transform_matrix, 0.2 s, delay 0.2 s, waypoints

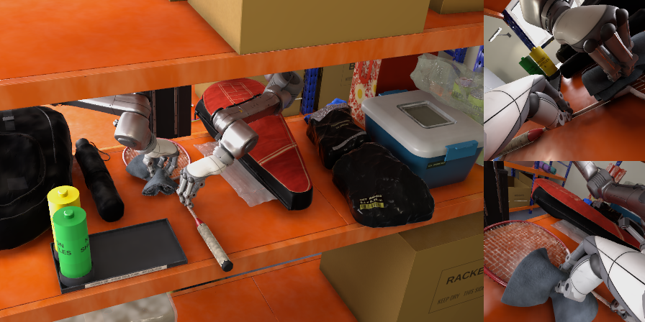R 528 -240 39, -17 -2 -98, -15 99 1, 10, tips 15 27 134, 25 51 135, 7 54 136, -11 51 130. L 673 -214 26, 2 -28 -96, -10 95 -28, 0, tips 18 -46 134, 25 -55 136, 7 -55 136, -11 -51 131. Base. Camera 1932 -746 1064, -73 41 -55, 45 89 5
right matrix: -0.973 -0.151 -0.173 0.528 -0.150 0.988 -0.019 -0.240 0.174 0.007 -0.985 0.039; gripper: 0.010; thumb: 0.015 0.027 0.134; index: 0.025 0.051 0.135; middle: 0.007 0.054 0.136; ring: -0.011 0.051 0.130
left matrix: -0.994 -0.104 0.020 0.673 -0.105 0.953 -0.284 -0.214 0.010 -0.284 -0.959 0.026; gripper: 0.000; thumb: 0.018 -0.046 0.134; index: 0.025 -0.055 0.136; middle: 0.007 -0.055 0.136; ring: -0.011 -0.051 0.131
base: 0.000 0.000 0.000

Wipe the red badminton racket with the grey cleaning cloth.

right matrix: -0.983 -0.108 -0.149 0.558 -0.107 0.994 -0.016 -0.213 0.150 0.000 -0.989 0.035; gripper: 0.001; thumb: 0.021 0.075 0.112; index: 0.017 0.027 0.121; middle: 0.005 0.038 0.127; ring: -0.011 0.047 0.128
left matrix: -0.995 -0.103 0.014 0.674 -0.103 0.956 -0.275 -0.214 0.015 -0.274 -0.961 0.020; thumb: 0.018 -0.050 0.132; index: 0.024 -0.049 0.134; middle: 0.006 -0.050 0.134
